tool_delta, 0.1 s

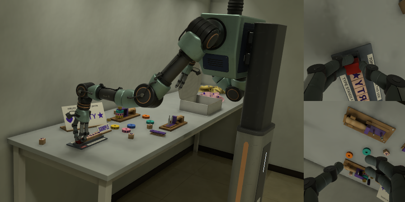R 187 325 1928, -30 91 30, -14 27 -95, 38, tips 0 -28 146, 12 27 147, -12 27 147. L -304 536 1471, -15 99 8, -66 -16 73, 14, tips 0 16 145, 12 -9 144, -12 -21 147. Base. Camera 1346, 2 22 97, 100 -8 0

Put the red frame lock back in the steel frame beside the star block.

R500500500500500500501t500500500i500500500m500500500 L499497505500500500486t500492498i500500499m500513496 B500500500
